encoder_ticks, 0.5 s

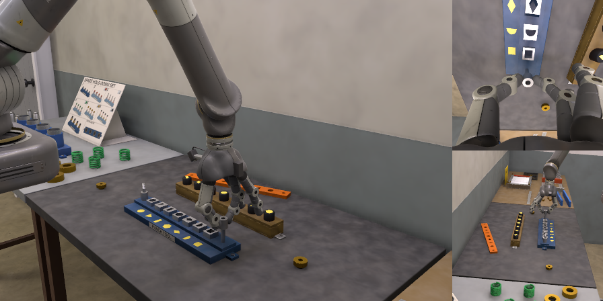R joints 48 37 18 119 -30 29 -20, 456 -250 942, 3 0 -100, 100 0 3, 17, tips 0 -20 176, 30 94 176, 0 19 178, -30 96 176. Torso joints 879. Camera -182 -915 1382, 67 69 -29, 71 -70 0
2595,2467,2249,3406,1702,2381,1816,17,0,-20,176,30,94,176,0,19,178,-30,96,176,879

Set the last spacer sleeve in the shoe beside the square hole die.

2571,2513,2220,3397,1695,2333,1846,2,0,-13,173,30,95,176,0,9,174,-30,95,177,879
